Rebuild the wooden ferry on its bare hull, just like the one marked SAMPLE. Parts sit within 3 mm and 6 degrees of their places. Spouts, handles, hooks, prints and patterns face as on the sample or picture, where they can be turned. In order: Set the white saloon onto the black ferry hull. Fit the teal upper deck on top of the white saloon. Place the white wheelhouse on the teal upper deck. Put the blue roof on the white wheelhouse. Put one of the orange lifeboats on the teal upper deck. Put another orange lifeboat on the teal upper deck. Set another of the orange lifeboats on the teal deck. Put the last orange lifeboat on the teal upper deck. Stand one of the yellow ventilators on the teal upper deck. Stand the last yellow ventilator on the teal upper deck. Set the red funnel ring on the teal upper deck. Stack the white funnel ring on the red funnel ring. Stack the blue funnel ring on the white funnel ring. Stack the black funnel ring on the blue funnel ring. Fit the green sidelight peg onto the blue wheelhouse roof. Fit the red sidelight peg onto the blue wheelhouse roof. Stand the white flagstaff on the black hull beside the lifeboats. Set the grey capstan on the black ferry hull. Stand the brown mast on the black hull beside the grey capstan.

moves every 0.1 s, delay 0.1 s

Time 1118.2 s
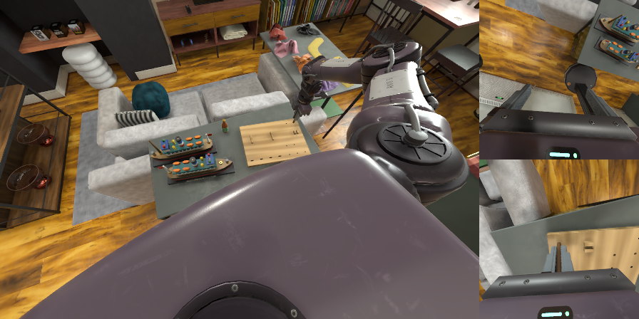C565 R575672392500600500518500402007e583558331 L378562249500600500586500551110e410489179 E469565

R496486496
R492486494
R485487488
R477487483
R468487478
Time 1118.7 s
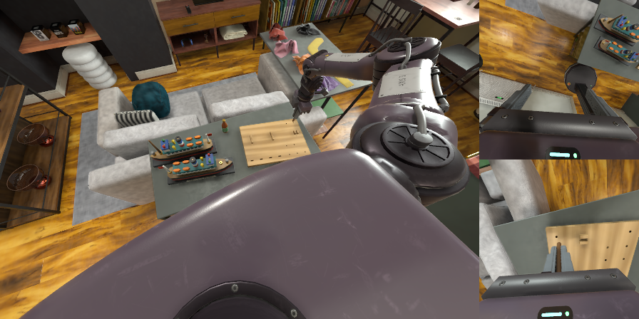C565 R570665389500600500518500402007e588554328 L378562249500600500586500551110e410489179 E469565

R461487473
R456487468
R453487466e501494499
R451487466e495496504
R451487465e490498508
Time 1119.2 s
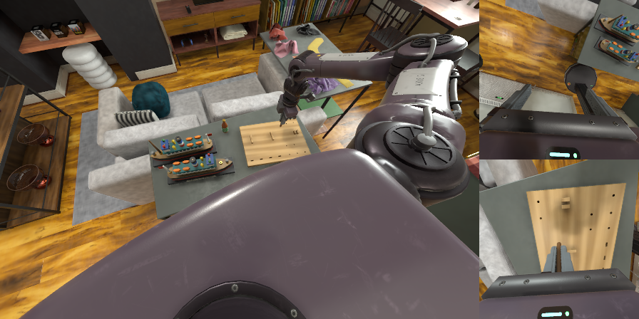C565 R550659375500600500518500402007e591552326 L378562249500600500586500551110e410489179 E469565

R451487465
R451487465
R452488465
R452490465
R452492465e468502517
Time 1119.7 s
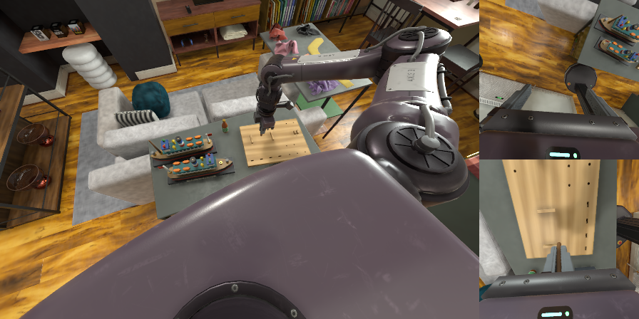C565 R523652357500600500518500402007e584552331 L378562249500600500586500551110e410489179 E469565

R451493466e461500518
R451495466
R452498466
R456501468
R461502471
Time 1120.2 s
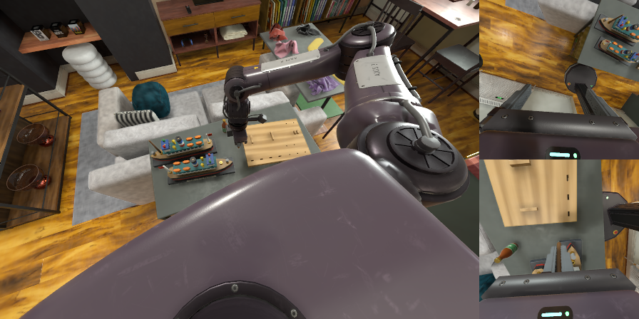C565 R496649339500600500518500402007e564554340 L378562249500600500586500551110e410489179 E469565

R467506476
R475510481
R484513487
R491513493500499501500e485505499
R497510497
